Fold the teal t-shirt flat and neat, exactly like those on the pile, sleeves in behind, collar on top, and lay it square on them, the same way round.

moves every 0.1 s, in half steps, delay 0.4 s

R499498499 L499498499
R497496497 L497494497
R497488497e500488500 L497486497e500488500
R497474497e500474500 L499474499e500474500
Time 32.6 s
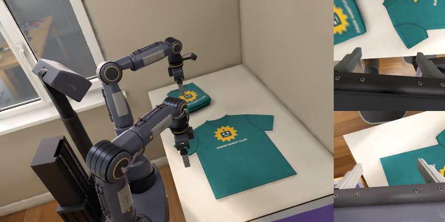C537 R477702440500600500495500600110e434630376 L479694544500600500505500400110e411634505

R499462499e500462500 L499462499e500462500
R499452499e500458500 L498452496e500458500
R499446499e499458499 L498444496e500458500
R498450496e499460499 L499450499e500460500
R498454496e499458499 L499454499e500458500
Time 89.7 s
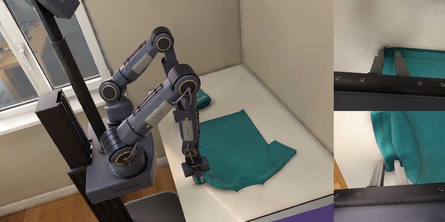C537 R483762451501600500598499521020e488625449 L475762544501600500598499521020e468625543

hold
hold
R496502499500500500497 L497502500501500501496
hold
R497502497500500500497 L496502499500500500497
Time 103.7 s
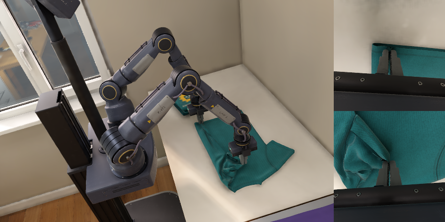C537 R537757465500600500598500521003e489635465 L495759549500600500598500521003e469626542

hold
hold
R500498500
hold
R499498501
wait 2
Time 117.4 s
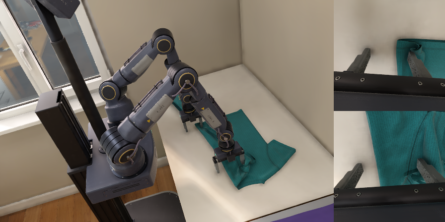C537 R519761465503600501597497525110e486630465 L484761541503600501598497521075e469625538

R473498494
R473500494
R473500494
R474500493
R476498494
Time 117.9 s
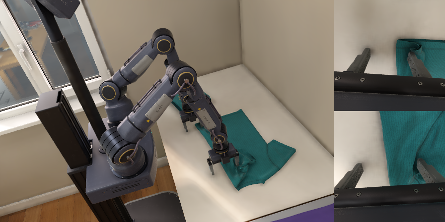C537 R513761464503600501597497524110e485628464 L484761541503600501598497521075e469625538

R476498494
R480498495
R487500496
hold
hold
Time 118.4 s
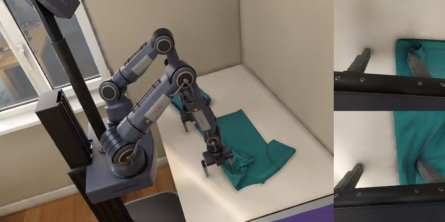C537 R507761462503600501597497524110e485626462 L484761541503600501598497521075e469625538

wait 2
R497480500 L497484500
R497460500 L497470500
R497450500 L499462499
R499454499500500500496 L499464499499500501497
R500466500 L500472500
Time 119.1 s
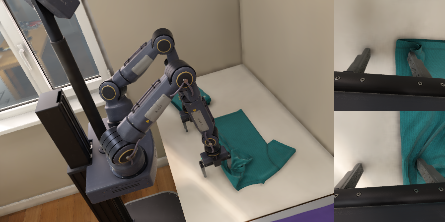C537 R505761462503600501597497524110e484625462 L484761541503600501598497521075e469624538

R503478500500500500488 L499482501501500501493
R506484503500502500500 L501486501
R511488502500502500491 L503488503500500500494
R520490505 L504490504
R527492508499500501492 L506492505499500501495
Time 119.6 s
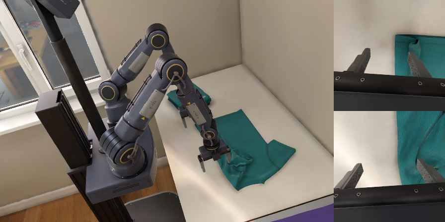C537 R505750462503600501597497525099e478617462 L484753541502600500598498521075e464618537

R536492511499502501500 L510492507
R540492512499502501491 L512492508500500500495
R546494515 L513494509
R553494516501502501492 L516494512501500501495
R558496517 L518496513
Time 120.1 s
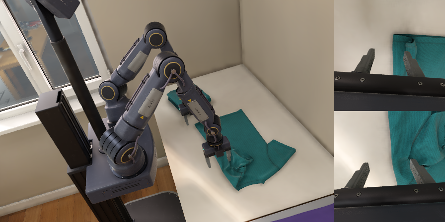C537 R511747463502600500597498523081e477617465 L486750542501600500598499521058e463616538

R560496517500500500493 L516496512499500501496
R563496519500500500500 L516496512
R562496518500502500493 L518496513500500500496e502506515
R560498517500502500500 L518498513
R558498517 L516498512
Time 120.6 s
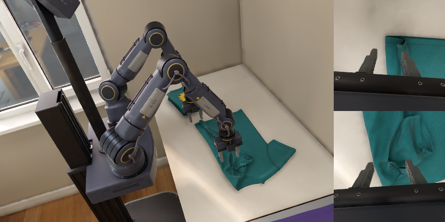C537 R525746468501600500598499522057e480623468 L490749545501600501598499521044e463617539

R534498509500500500500 L509498505
hold
hold
R497498500
R499500501 L499500499500500500496
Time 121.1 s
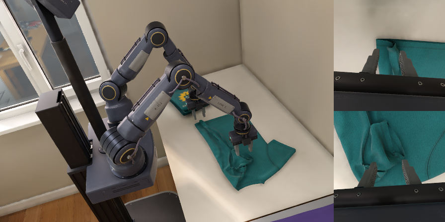C537 R541746472500600500598500521050e485632469 L495749549500600500598500521040e463618542

R503506497 L499506499
R508512494500500500497 L499510499500500500490
R510516492 L500512497
R510518492 L500514497500500500495
R508520494 L499516499
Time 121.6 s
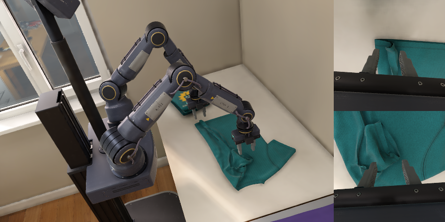C537 R541746473500600500598500521050e485632469 L495749549500600500598500521040e464619542

R507520495500500500495 L499516499500500500494
R505520494 L500516497
R505520494 L500516497500500500494
R503520497 L499516499
R501520499 L497516500
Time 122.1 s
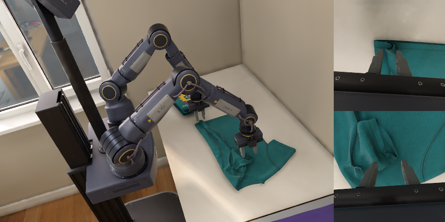C537 R544751471500600500598500521041e489637468 L495753548500600500598500521019e466622542

R499520499 L497516500
R499520499 L499516499
R499520499 L499516499
R499518499 L499514499
R497510500 L499508499
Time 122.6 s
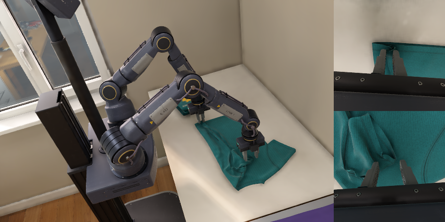C537 R545757470500600500598500521041e491642468 L495758548500600500598500521013e469626542

hold
hold
hold
R499500499500500500493
hold
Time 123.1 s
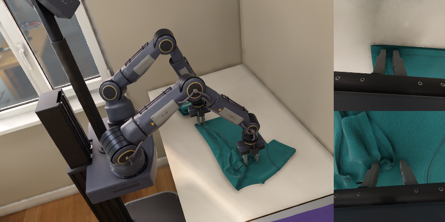C537 R545761470500600500598500521041e492644468 L495761548500600500598500521013e470628542

hold
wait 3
R500500500501500499494
hold
hold
hold
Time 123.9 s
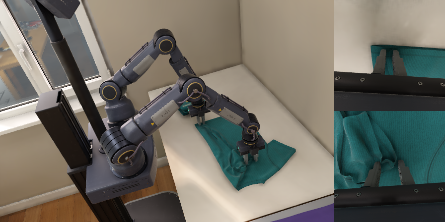C537 R545761470499600500598501521034e492645468 L495761548500600500598500521013e470628542

R499500499499500499494
hold
hold
hold
R500500500500500500495
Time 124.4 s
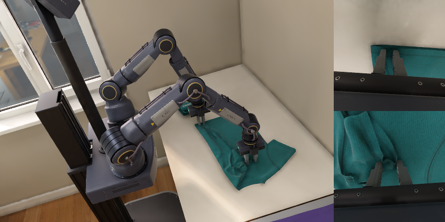C537 R545761470500600500598500521023e492644468 L495761548500600500598500521013e470628542

hold
R500500500501500499497
hold
R497498500500500500496
hold
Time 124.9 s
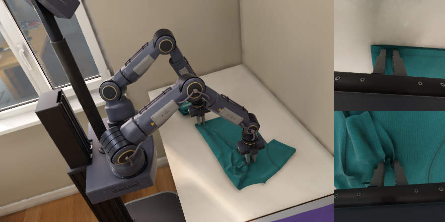C537 R545761470500600499598500521018e492645468 L495761548500600500598500521013e470628542

R499500499
hold
R499500499500500500497
R497500500500500500504
hold
R499500499
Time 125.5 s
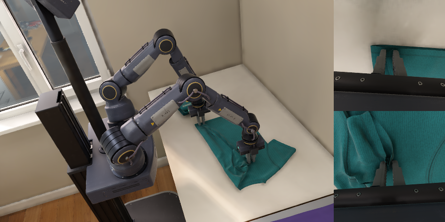C537 R545761470500600500598500521011e492644468 L495761548500600500598500521013e470628542

R499500499500500500490
hold
hold
hold
hold
